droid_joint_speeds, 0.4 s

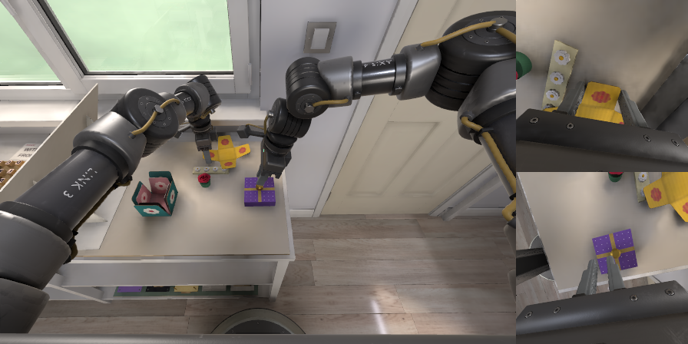R joints 102 12 -108 100 -56 9 91, 501 -8 131, 0 28 -96, 100 0 0, 18. L joints 88 -4 -142 27 -58 43 56, 698 191 24, 0 0 -100, 98 20 0, 58. Torso joints 691. Base. Head 0 50. Camera 127 0 602, 64 0 -77, 0 -100 0

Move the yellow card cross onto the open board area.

[0.00, 0.00, 0.00, 0.00, 0.00, 0.00, 0.00, 0.84, 0.05, 0.03, 0.08, 0.07, -0.06, -0.06, -0.03, 0.54, 0.000, 0.000, 0.000, 0.000, 0.00, 0.00]
